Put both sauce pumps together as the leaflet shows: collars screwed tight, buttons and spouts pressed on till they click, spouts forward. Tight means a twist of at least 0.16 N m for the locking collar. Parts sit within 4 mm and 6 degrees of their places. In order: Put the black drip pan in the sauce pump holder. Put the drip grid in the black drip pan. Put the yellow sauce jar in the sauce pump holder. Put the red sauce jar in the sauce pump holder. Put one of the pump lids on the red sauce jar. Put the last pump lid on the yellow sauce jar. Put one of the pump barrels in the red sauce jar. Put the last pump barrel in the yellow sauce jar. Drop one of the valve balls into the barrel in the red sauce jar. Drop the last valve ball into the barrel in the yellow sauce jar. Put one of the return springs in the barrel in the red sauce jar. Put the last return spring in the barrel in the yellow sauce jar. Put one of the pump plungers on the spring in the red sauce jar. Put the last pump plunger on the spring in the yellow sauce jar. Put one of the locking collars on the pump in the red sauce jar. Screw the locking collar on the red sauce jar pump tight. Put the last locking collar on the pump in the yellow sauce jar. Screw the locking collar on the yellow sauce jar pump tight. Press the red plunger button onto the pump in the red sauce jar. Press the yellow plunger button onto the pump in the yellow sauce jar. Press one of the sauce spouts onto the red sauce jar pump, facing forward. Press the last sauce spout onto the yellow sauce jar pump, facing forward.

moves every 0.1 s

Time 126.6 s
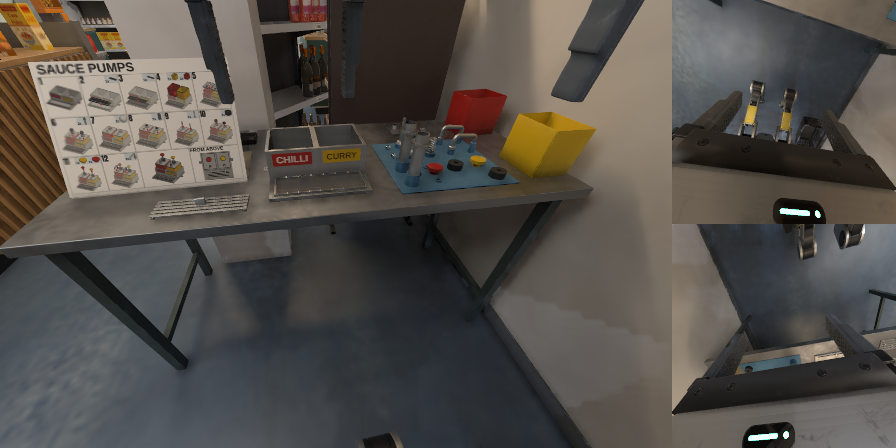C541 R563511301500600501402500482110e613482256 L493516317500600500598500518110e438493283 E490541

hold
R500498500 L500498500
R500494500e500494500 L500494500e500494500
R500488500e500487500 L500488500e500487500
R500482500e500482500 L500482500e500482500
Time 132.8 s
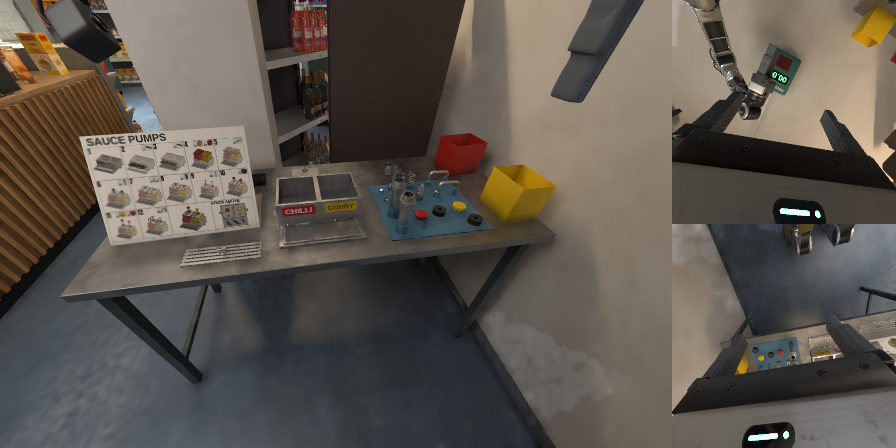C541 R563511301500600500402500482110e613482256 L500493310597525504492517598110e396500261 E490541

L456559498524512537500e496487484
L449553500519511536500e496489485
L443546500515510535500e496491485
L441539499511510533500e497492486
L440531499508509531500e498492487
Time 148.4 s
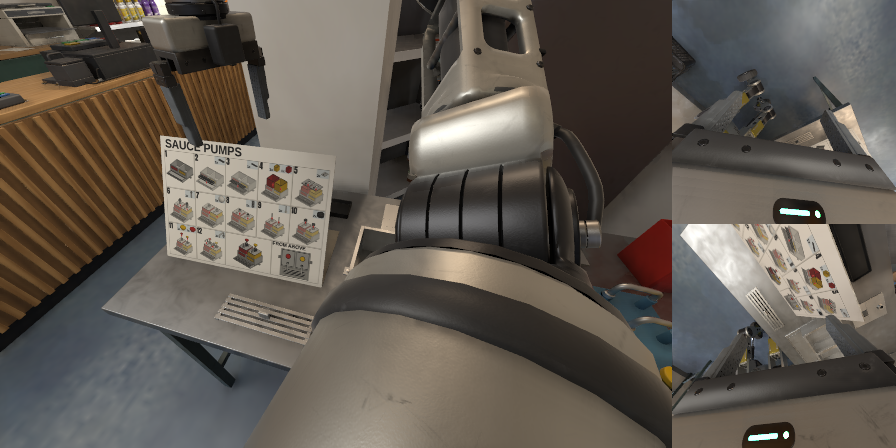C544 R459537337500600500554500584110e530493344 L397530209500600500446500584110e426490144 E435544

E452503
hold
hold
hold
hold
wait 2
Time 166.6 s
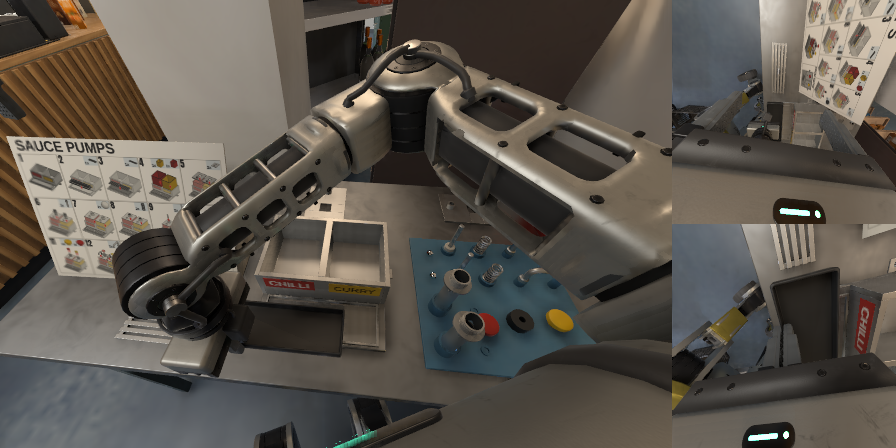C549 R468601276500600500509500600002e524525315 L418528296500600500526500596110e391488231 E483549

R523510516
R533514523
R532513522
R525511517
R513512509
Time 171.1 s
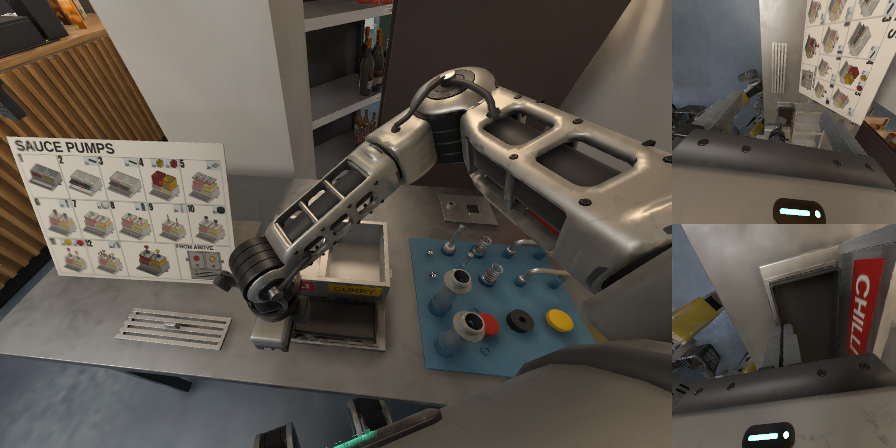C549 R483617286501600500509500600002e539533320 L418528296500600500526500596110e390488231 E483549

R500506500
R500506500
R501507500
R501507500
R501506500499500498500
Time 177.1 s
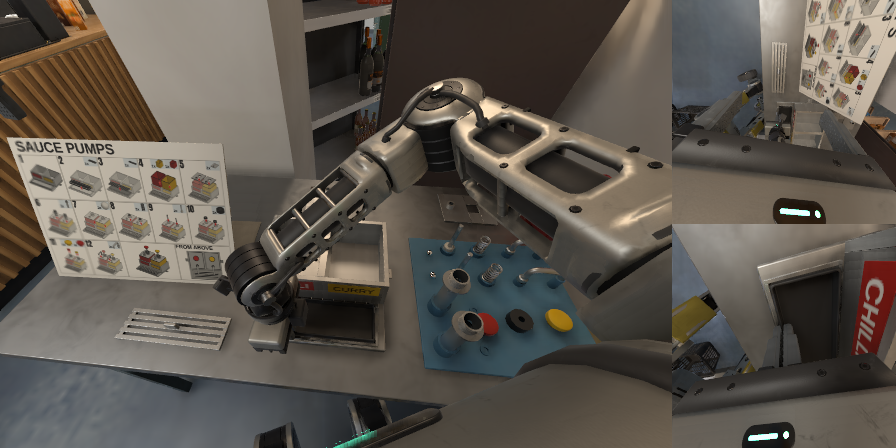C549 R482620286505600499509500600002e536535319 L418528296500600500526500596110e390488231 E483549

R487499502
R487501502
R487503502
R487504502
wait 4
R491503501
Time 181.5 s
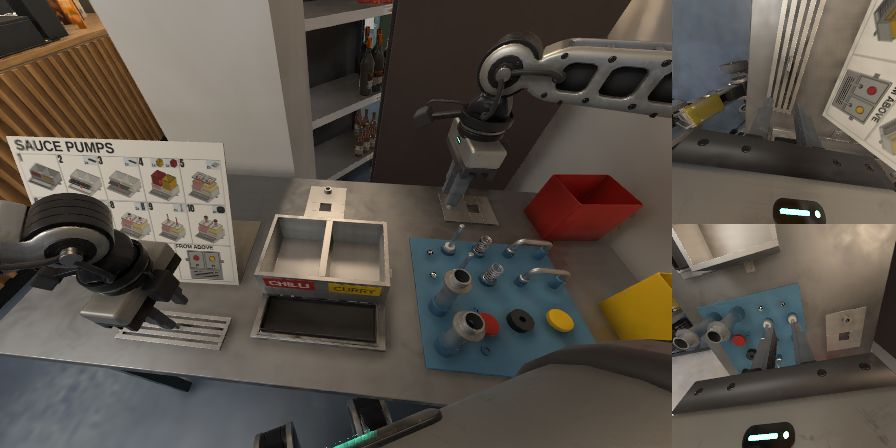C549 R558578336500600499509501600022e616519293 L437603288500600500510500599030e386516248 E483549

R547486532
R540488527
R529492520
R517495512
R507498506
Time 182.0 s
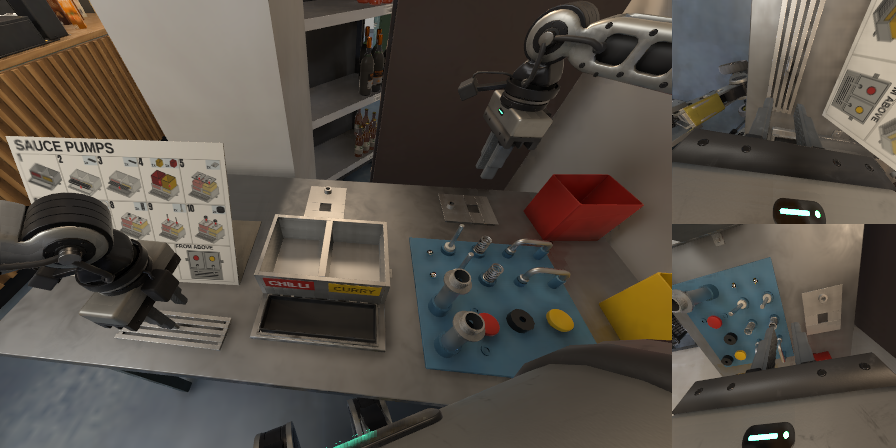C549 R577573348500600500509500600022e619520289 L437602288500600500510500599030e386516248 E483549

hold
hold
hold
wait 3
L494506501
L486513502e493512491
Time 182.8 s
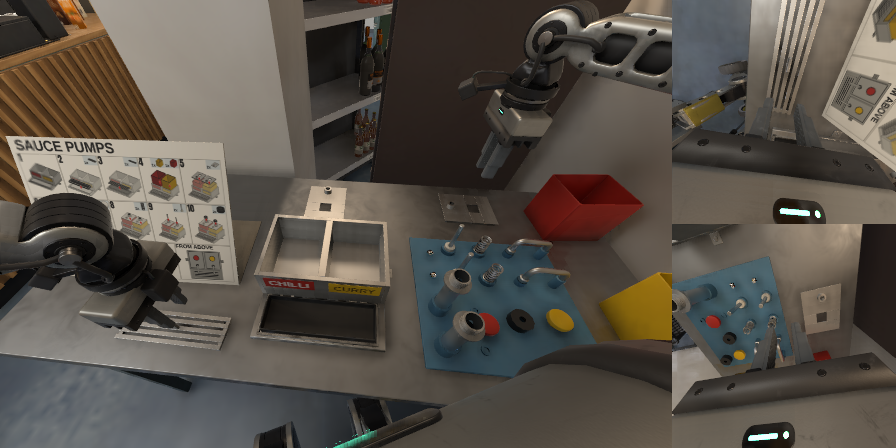C549 R578573349500600500509500600022e619520289 L436603289500600500510500599030e385517248 E483549

L477522502e491520487
L473528502
L481531501
Re500500500 L492531501e499521499
L498524501e500518501
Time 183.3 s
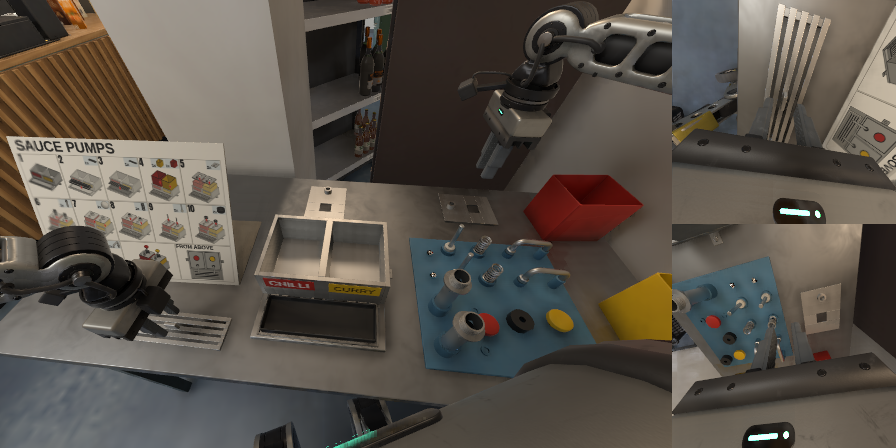C549 R578573349500600500509500600022e619520289 L426617289500600500510500599030e383528244 E483549

L499515499e501509502
L500507500e500505500
Le500502500
hold
hold
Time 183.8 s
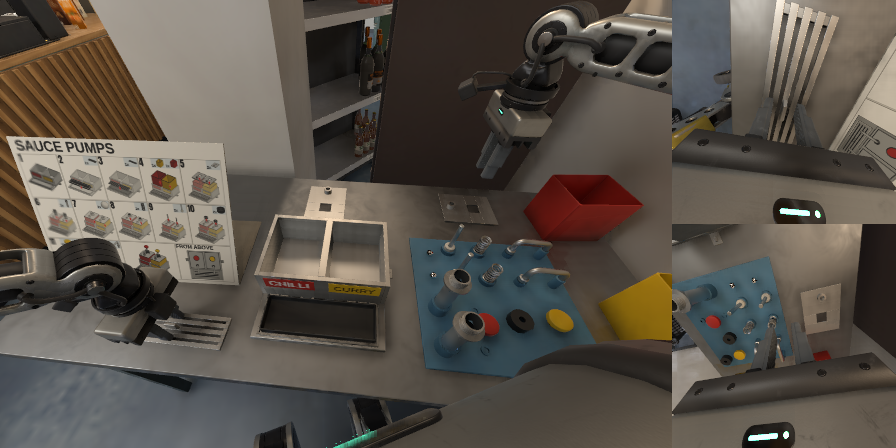C549 R578573349500600500509500600022e619520289 L425623290500600500510500599030e383530244 E483549

L501500500500500500470
hold
hold
hold
L500498500
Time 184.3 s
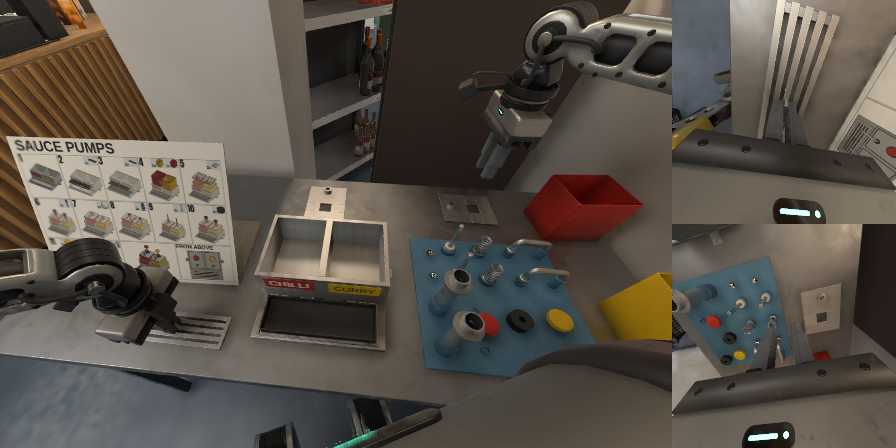C549 R578573349500600500509500600022e619520289 L426623290500600500510500599005e383530245 E483549

L500491500
L502482500
L509475500
L518472501
L534477502
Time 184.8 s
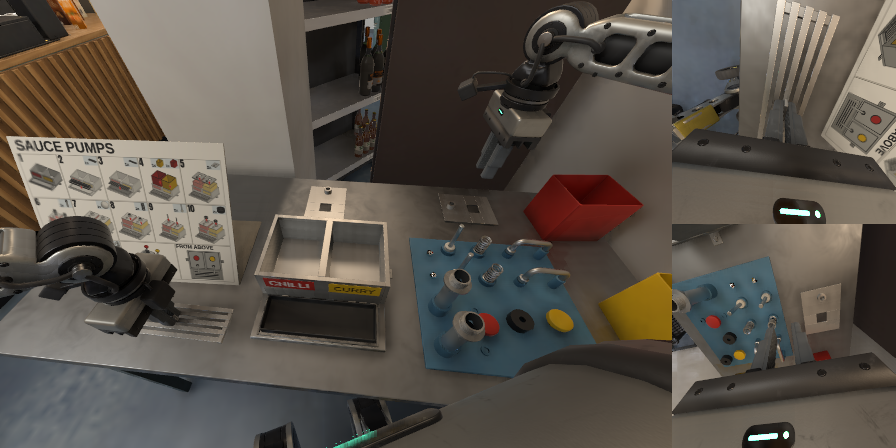C549 R578573349500600500509500600022e619520289 L432611290500600500510500600005e383527244 E483549

L548485503
L555490503e524495541
L558491503e530497543
L559491503e535500542
L560491503500499499500e540501540
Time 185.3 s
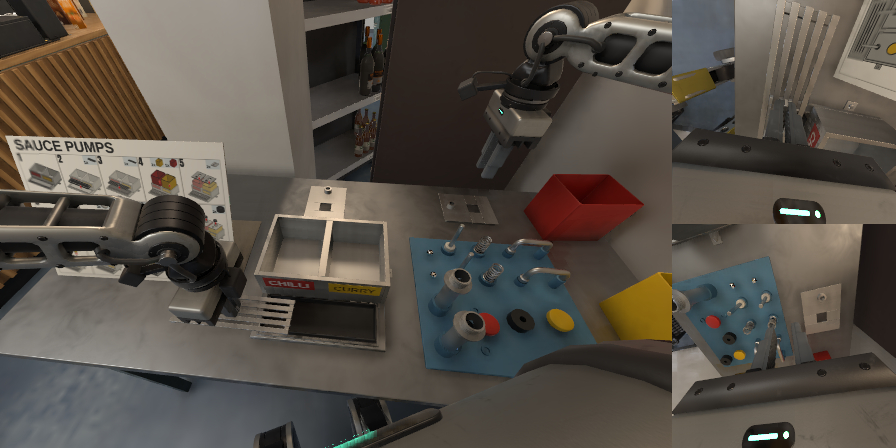C549 R578573349500600500509500600022e619519289 L463605292499600500510500600005e397525266 E483549

L560490504e543499537
L559490503
L555491502
L549494502
L536500502
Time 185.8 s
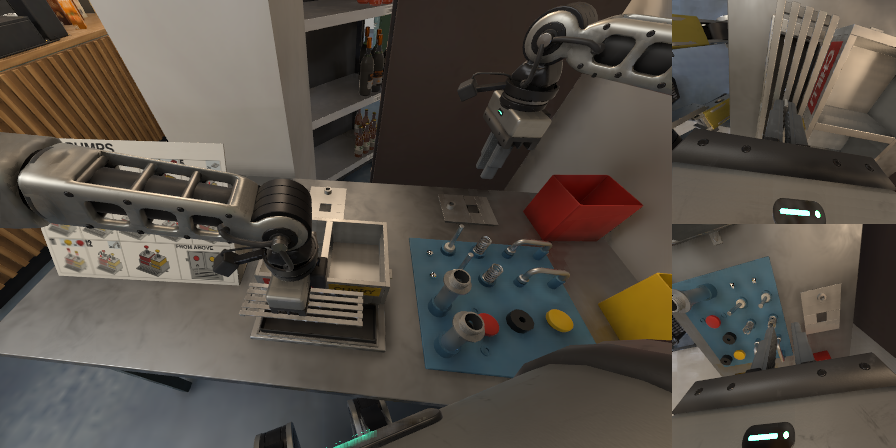C549 R578573349500600500509500600022e619520289 L492602293500600500509500600005e422526283 E483549

L521508501
L509513501
L502514501
L500509500
hold
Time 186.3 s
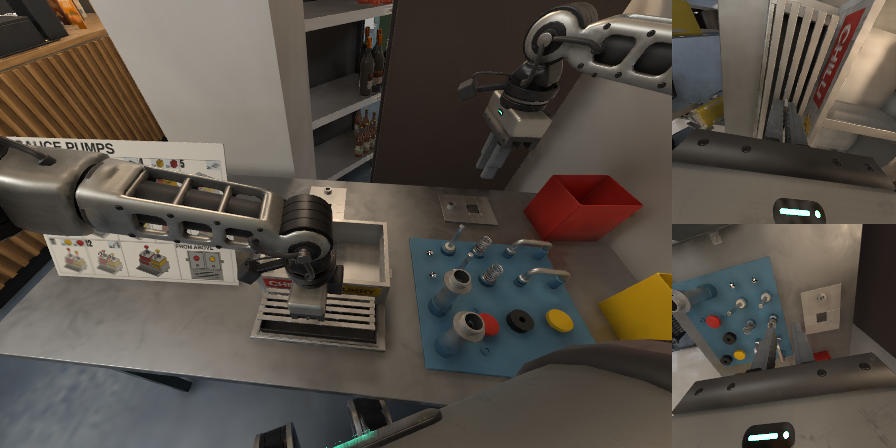C549 R578573349500600500509500600022e619520289 L496607293500600500509500600005e428530285 E483549

hold
hold
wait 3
L500507500
L500514500
L500516500
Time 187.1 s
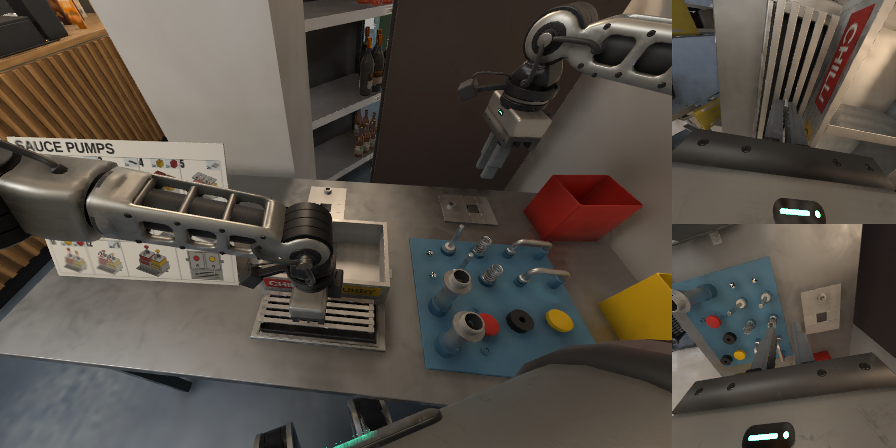C549 R578573349500600500509500600022e619520289 L496611293500600500509500600005e428532285 E483549

L500515500
L500510500
L500506500
L500506500
L500507500
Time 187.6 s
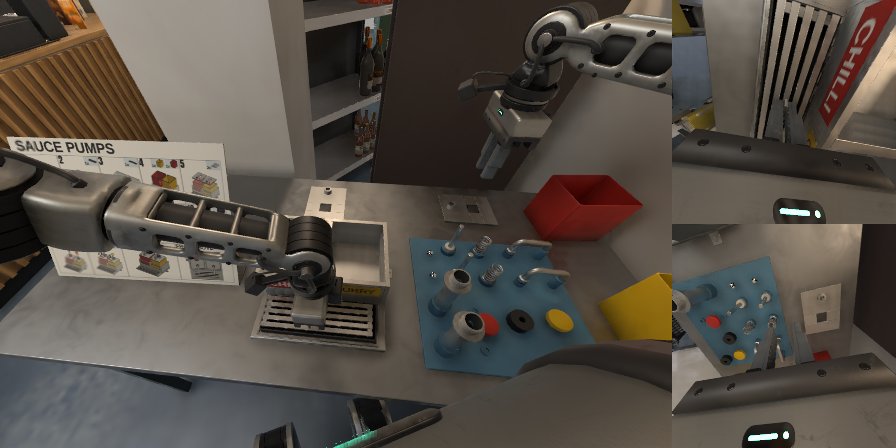C549 R578573349500600500509500600022e619520289 L496616293500600500509500600005e429535285 E483549

L500508500
L500508499
L500507499
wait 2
L500502500
L500500500
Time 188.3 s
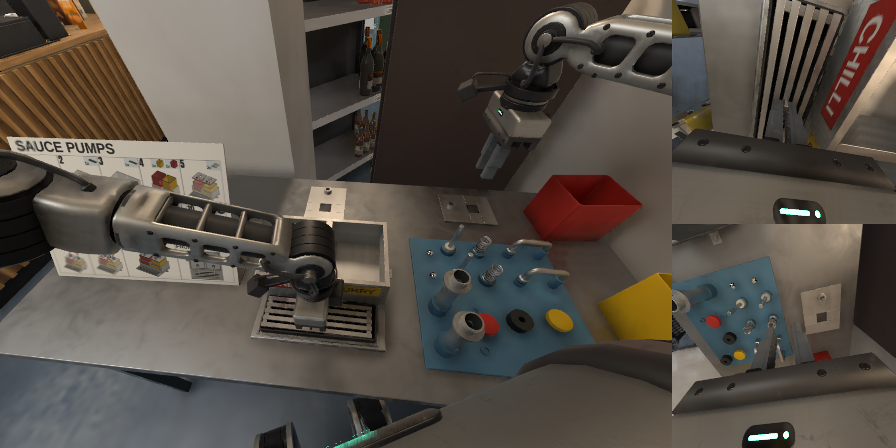C549 R578573349500600500509500600022e619520289 L496618294499600500509500600005e430536286 E483549

L501499499
L502500499
L502503500
L501505500
hold
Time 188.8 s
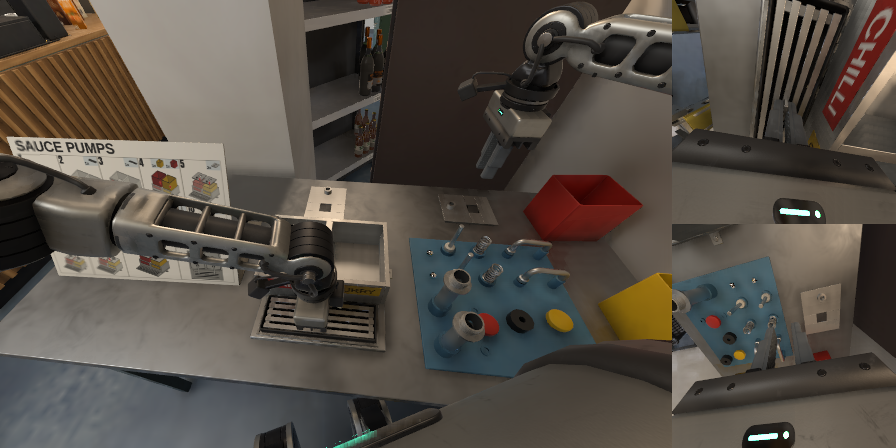C549 R578573349500600500509500600022e619520289 L497619293502600500509500600005e430537285 E483549

L499503500
L499502500
hold
hold
R500500500500500500512 L499502500500500502517
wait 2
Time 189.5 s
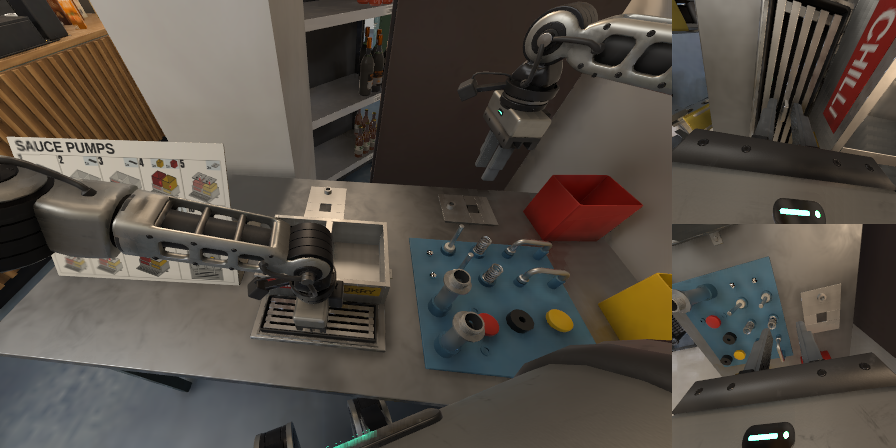C549 R577573349500600500509500600034e619520289 L497619293502600500509500600022e430537285 E483549

hold
R505500497 L500495500
R513501492 L500486500
R526501485 L498473499
R540502477 L493460497
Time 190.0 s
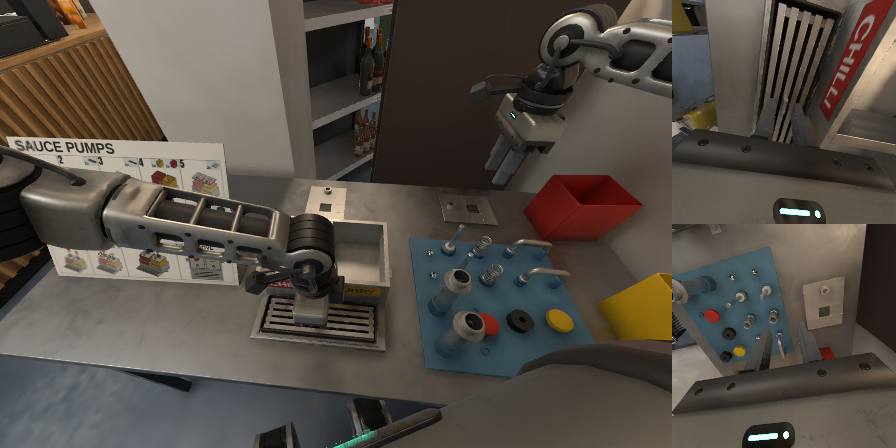C549 R582573346500600500509500600034e622522284 L497615293501600500509500600022e429534285 E483549

R549503471 L483455494
R553503468500501500500 L469458488e468469486
R554503468 L459462484
R554503468e507526459 L454464482
R554504468499501500500e504520461 L452464482
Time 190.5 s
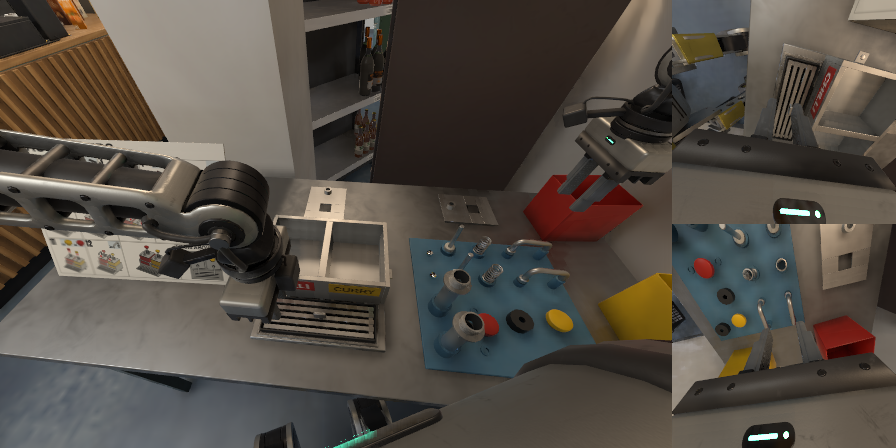C549 R613575328500600501510499600034e631536259 L479590286501600500509500600022e409518275 E483549

R554504467e503505461 L451464482
R555503467e502493462 L451465481
R556502468e501487468 L451465481
R554502469500501499500e499492472 L452465482
R551503470e498493477 L454466482
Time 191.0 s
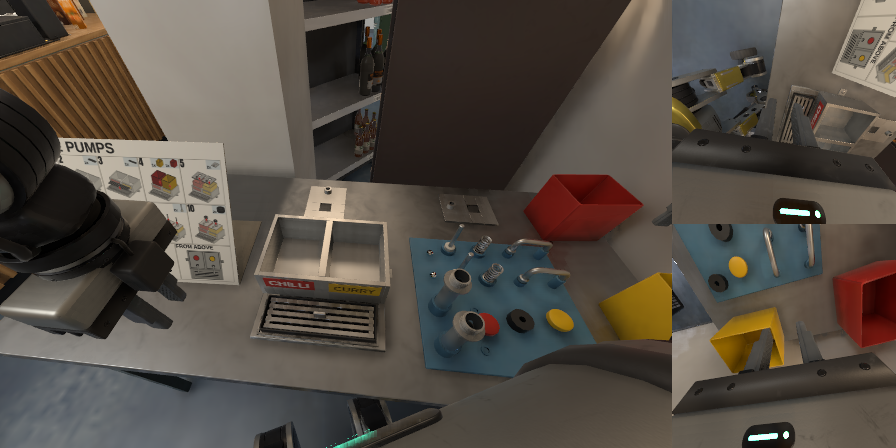C549 R640576312499600500511500599034e631535240 L455572277501600501509499600022e386510247 E483549

R543505476e499492486 L461471485
R530510483 L472480489
R517514491 L484489494
R507516497500501500500 L493496498
R502514499
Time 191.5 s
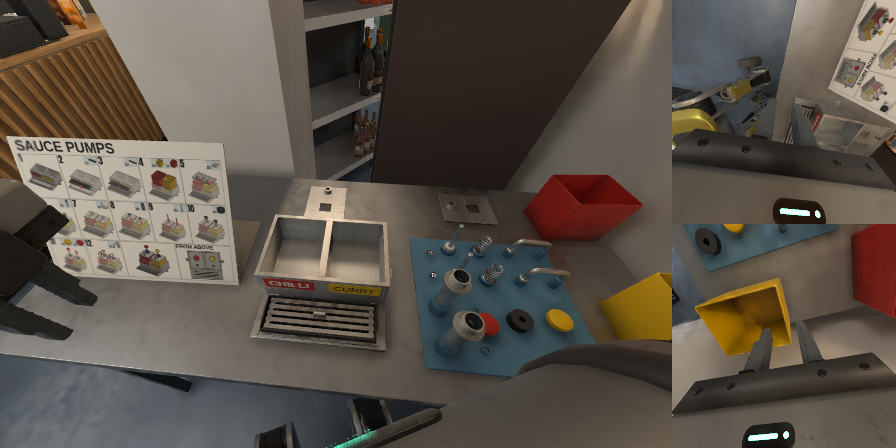C549 R658582302500600500512500599034e631533235 L440560271501600500509500600022e380511230 E483549

R500507500
hold
hold
hold
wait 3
R500506501500499500500
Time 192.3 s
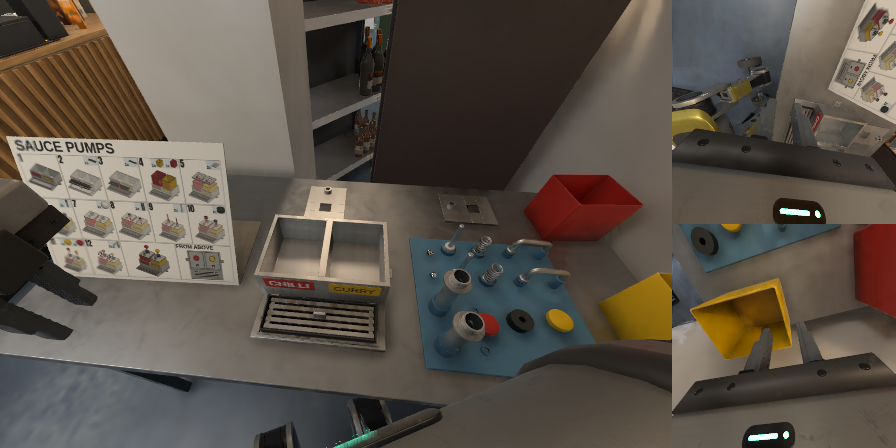C549 R658584302500600500512500599034e631533235 L439560271500600500509500600022e380511230 E483549

R500514501
R500524501500498500500
R500530501e500505502
R500530500e500508503
R500525500
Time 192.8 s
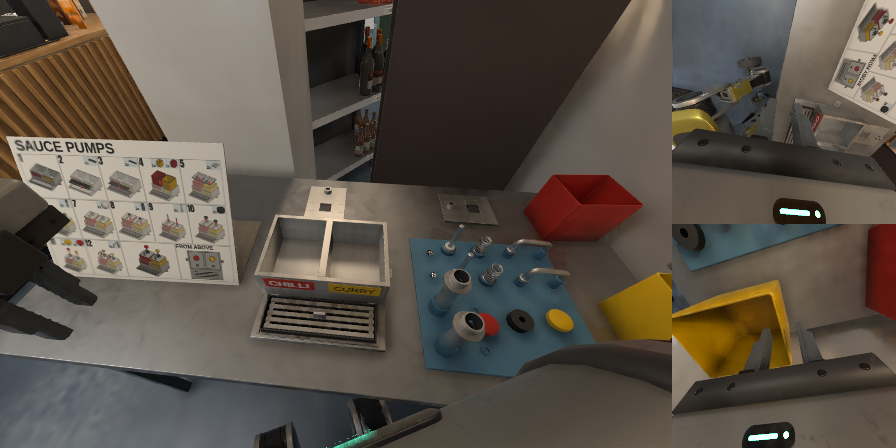C549 R658596302500600500510500599034e631535236 L439560271500600500509500600022e380511230 E483549

R500518500
R500511500
R500505500
hold
hold
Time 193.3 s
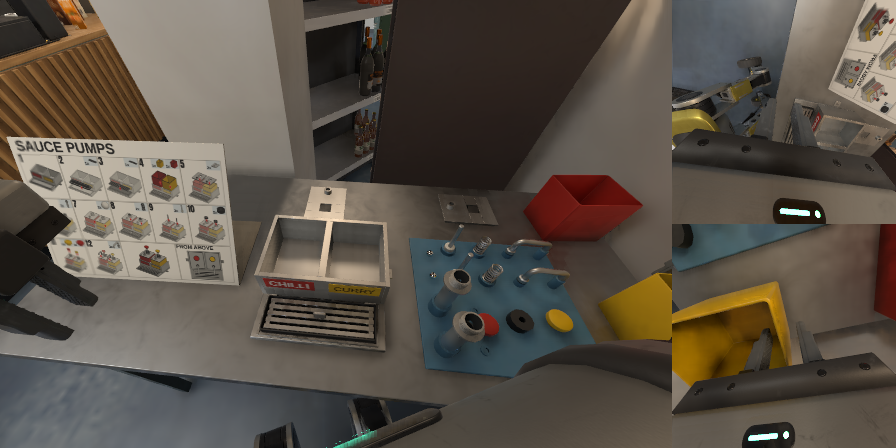C549 R658603302500600500510500599034e631536236 L439561271500600500509500600022e380511230 E483549

R500500500500500500466
hold
hold
hold
R499499500
R499491500
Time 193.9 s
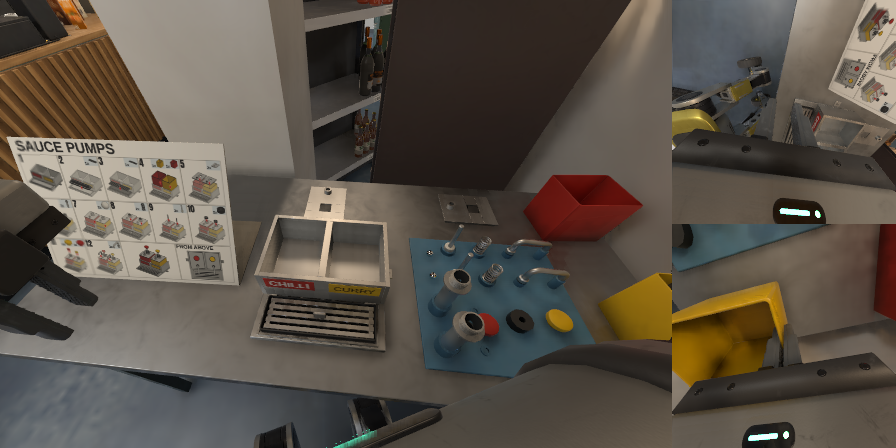C549 R658603302500600500510500599002e631536236 L439561271500600500509500600022e380511230 E483549

R499480501
R494467506e501495502
R486460513e501497505
R475465523
R466476531
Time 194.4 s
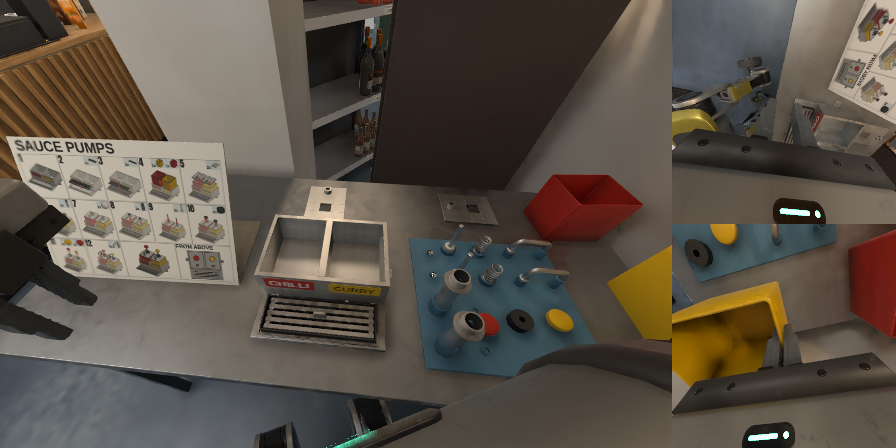C549 R651586308500600501510499599002e631534239 L439560271500600500509500600022e380511230 E483549

R459486537
R455491541
R454493541e499498539
R453493540500499500500
R451492538
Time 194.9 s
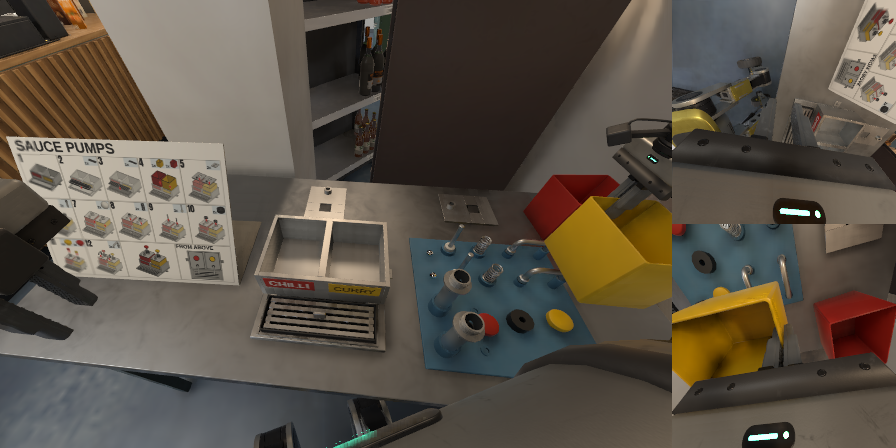C549 R627581330500600500510500600002e631531258 L439560271500600500509500600022e380511230 E483549

R449492534
R446492530
R444492527
R443492522
R441492517
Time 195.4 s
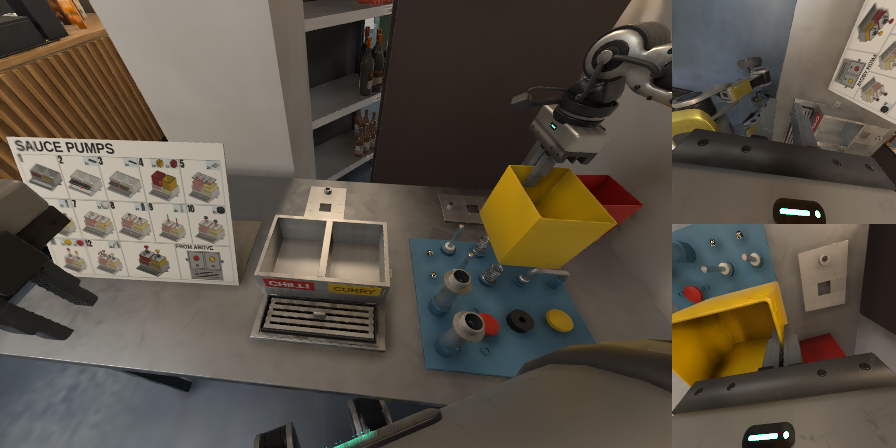C549 R596577346500600500510500600002e625527279 L439560271500600500509500600022e380511230 E483549

R440491512
R439492507e479491532
R439492502
R439491499
R439492494499499500500
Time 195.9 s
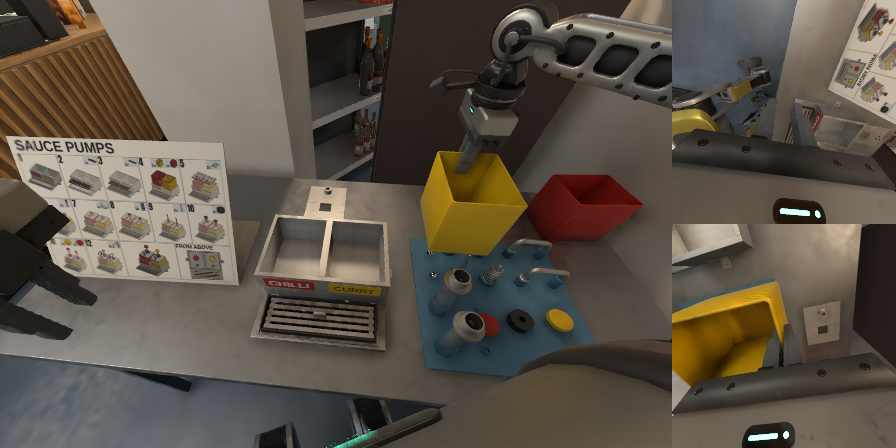C549 R566573349500600501510499600002e613523297 L439560271500600500509500600022e380511230 E483549

R439493490
R439493488
R440492488e464490526
R443493488e461489524
R448494489e463492520
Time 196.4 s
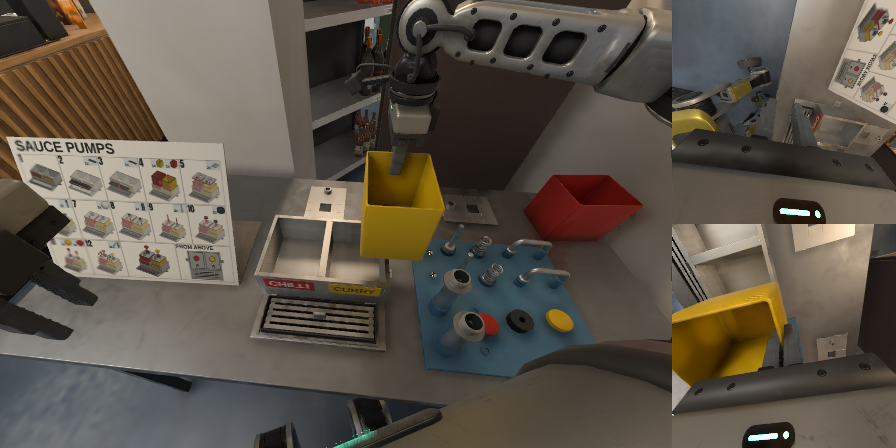C549 R532569343500600500509500600002e594518312 L439560271500600500509500600022e380511230 E483549

R461501491e471497514
R476508494
R490513498
R498514500
R500509500
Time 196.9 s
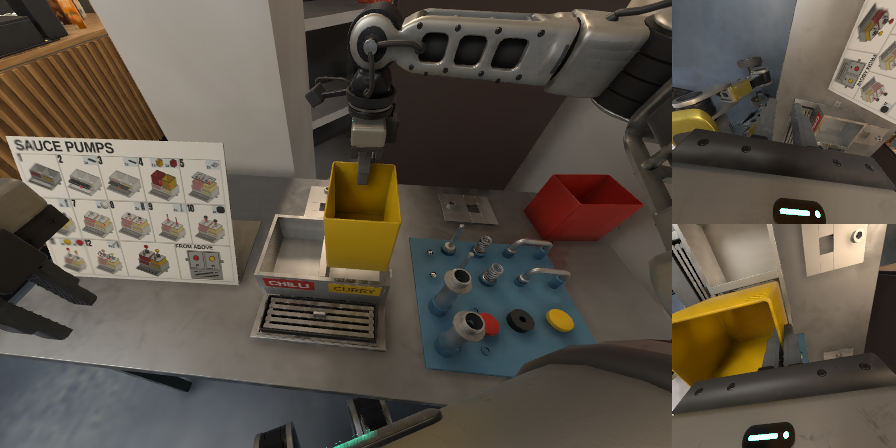C549 R517573340500600500509500600002e585519316 L439560271500600500509500600022e380511230 E483549

hold
hold
hold
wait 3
R500504499
R500509499
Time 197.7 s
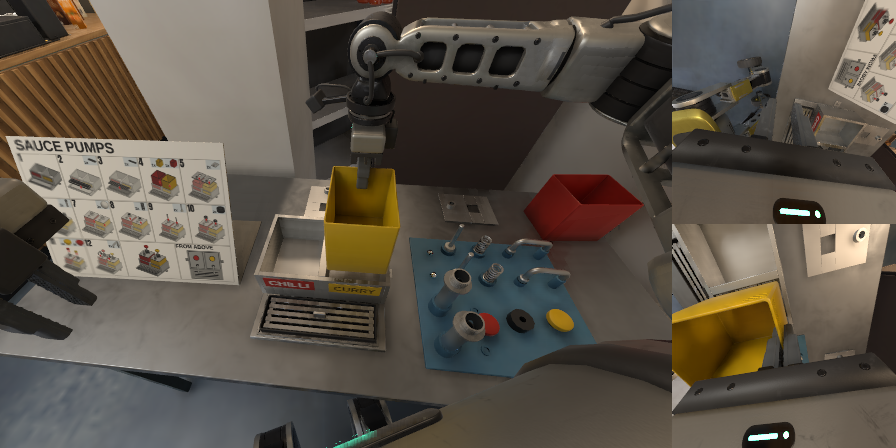C549 R517575340500600500509500600002e585520316 L439560271500600500509500600022e380511230 E483549

R500511500
R500510500
R500507499
R500504499
R500504500
